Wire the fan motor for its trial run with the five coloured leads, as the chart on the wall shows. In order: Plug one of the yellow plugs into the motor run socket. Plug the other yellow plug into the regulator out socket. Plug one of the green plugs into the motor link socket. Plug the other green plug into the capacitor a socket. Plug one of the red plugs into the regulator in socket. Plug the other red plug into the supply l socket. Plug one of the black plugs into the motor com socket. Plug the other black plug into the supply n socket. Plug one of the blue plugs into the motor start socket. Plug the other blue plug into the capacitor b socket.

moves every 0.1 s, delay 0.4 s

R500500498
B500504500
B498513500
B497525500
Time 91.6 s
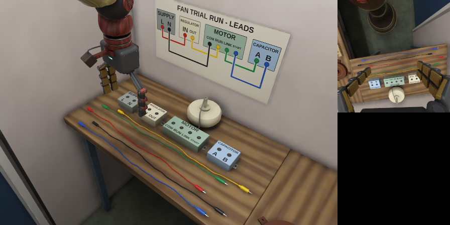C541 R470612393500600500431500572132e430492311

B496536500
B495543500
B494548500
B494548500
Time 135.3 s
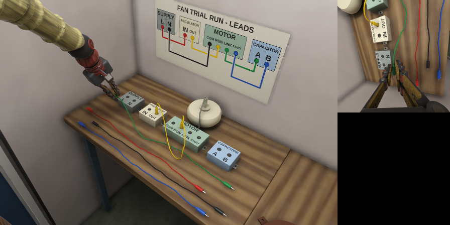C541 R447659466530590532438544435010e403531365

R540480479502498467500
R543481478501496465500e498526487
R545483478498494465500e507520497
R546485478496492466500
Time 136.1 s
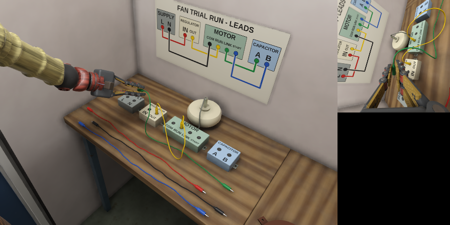C541 R477644450580540544496578437010e400545348

R551500479478496477500
R551504480474500480500
R547514482473504482500
R541523485475506485500
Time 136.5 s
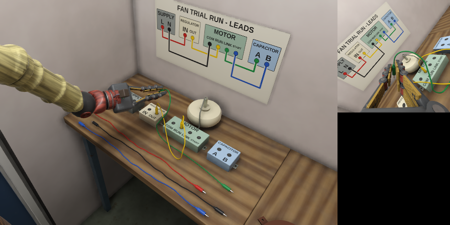C541 R496640442585513552536559427010e409554345

R529535488480506489500
R517541491486505493500e520530521
R504543492492503496500e514528520
R494537493
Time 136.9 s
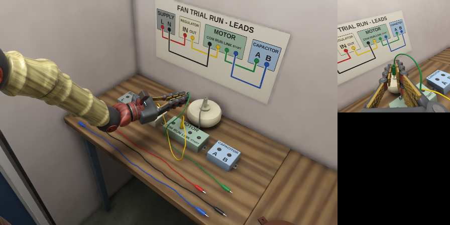C541 R517644435587506548546518413010e420560348

R489528493
R489518494
R493512496
R496508498
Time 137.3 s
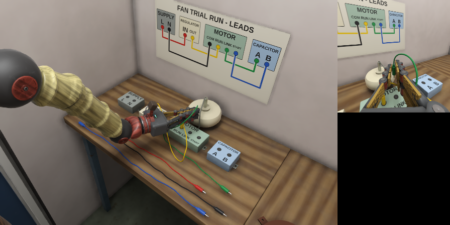C541 R522660433591506542542498409010e426571355

R499503499
R500502499
hold
hold
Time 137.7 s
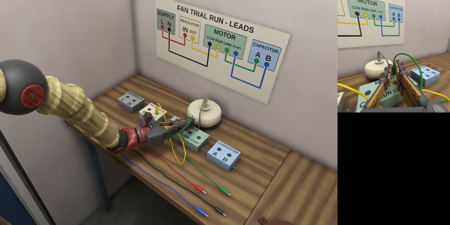C541 R519667431591506542542498409010e425575356

hold
hold
hold
hold
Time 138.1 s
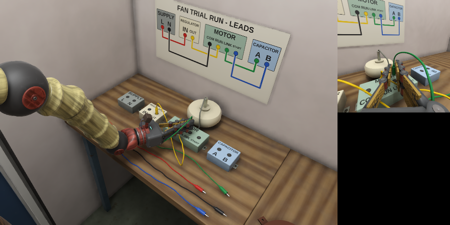C541 R519668431591506542542499409010e425575356

hold
hold
hold
R500502497
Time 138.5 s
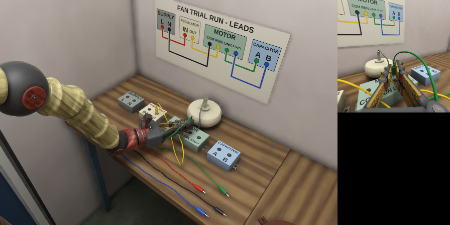C541 R519668431591506542542498409010e425575356

R500504496
R500505497
R500505498
R500505499
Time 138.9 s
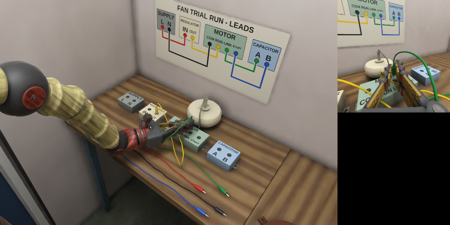C541 R519668431591506542542499409010e425576356

R500505499
R500504499
R499504499
R499505498
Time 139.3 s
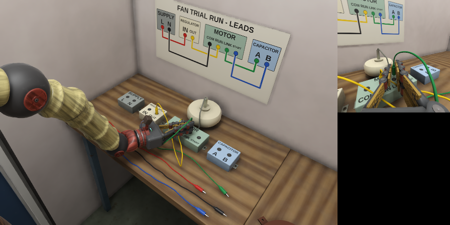C541 R519670430591506542542498409010e425577356

R499506498
hold
hold
hold
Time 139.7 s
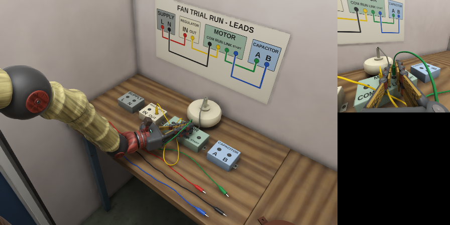C541 R519671430591506542542499409010e426578357

R499507498499500501500
R499511498
R498513498499500502500
R498516497
R498519497498500503500
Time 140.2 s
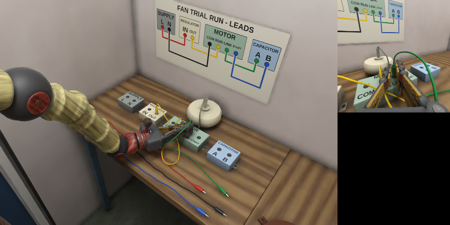C541 R519672430591505542542499409010e426580357

R498519497
R497517496498500504500
R497515496
hold
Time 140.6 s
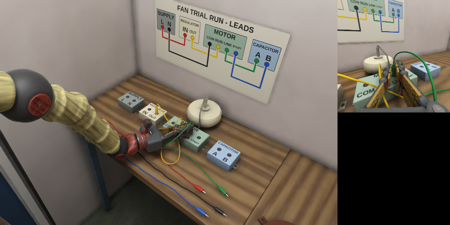C541 R519674430591505542542498409010e426582358

hold
R498509497499499503500
R499505498499499502500
R499502498499500501500
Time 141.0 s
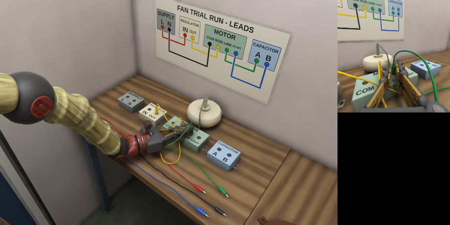C541 R519675431591505541541498409010e426583358

R499499499
hold
hold
hold
R499499498501500500512
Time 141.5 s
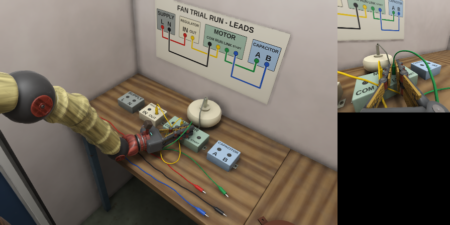C541 R519675431591506541541498409010e426582358

hold
hold
hold
hold
hold
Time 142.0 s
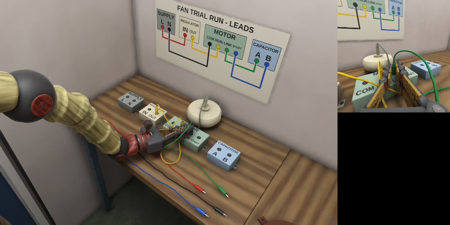C541 R519675431591506541542498409010e426581358

R500500499
R497500498
R491499495
R482497491
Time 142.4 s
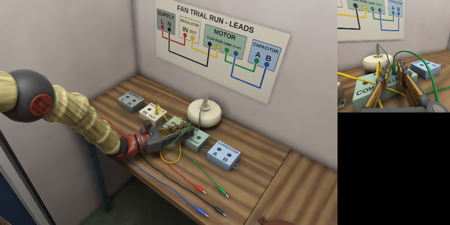C541 R519675430591506541542498409022e426581358

R474493488e486490493
R465488484
R461481481503501502508
R463472481508503506500
R471462483514507511500
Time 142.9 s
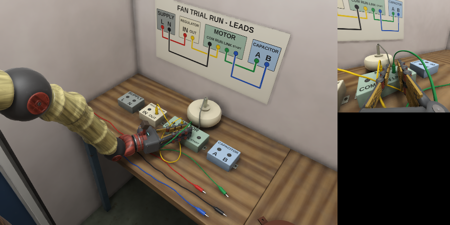C541 R514674428591506541542498409022e422578356

R482456485521511516500
R491456485527514520500
R499459484530517522500
R504464482531520522500
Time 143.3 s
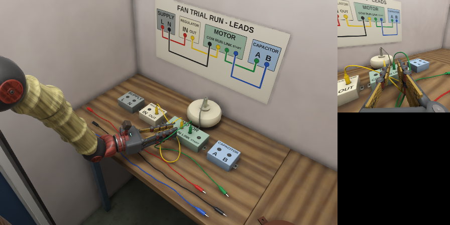C541 R499664421591509540539507408022e412563351

R508469481532522521500
R510474479532524520500
R512478477531525518500
R513482476530526517500
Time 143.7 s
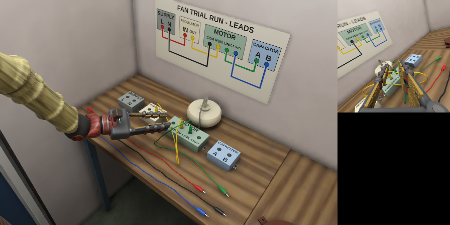C541 R495647414593523527513549414030e405543342

R514488475529528516500
R516492475529530515500
R517495477528531513500
R518498477528531512500
